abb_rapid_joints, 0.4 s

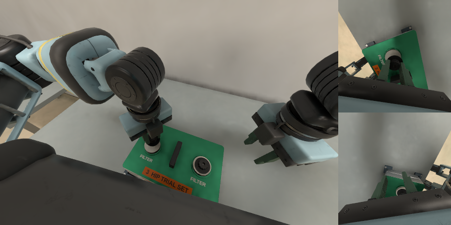R joints 118 45 -72 133 -77 103 -20, 352 -170 1001, 0 0 -100, -94 -34 0, 40. L joints 123 34 -82 133 101 -95 148, 335 108 975, 0 1 -100, 75 -66 -1, 26. Torso joints 391. Base. Camera 194 19 1288, 61 15 -78, 25 -97 0
T_ROB_R: MoveAbsJ [118.3,45.1,-71.7,133.5,-77.1,103.2,-19.9], vmax, fine, tool0;
T_ROB_R: g_MoveTo 40.2;
T_ROB_L: MoveAbsJ [123.5,33.9,-82.4,133.0,100.7,-94.9,148.3], vmax, fine, tool0;
T_ROB_L: g_MoveTo 25.8;
Set_torso [390.9];
Set_base [0.0,0.0,0.0];

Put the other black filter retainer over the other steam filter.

T_ROB_L: MoveAbsJ [122.5,34.5,-83.1,134.0,99.4,-94.4,148.5], vmax, fine, tool0;
T_ROB_L: g_MoveTo 0.4;
Set_base [0.0,-0.1,0.0];
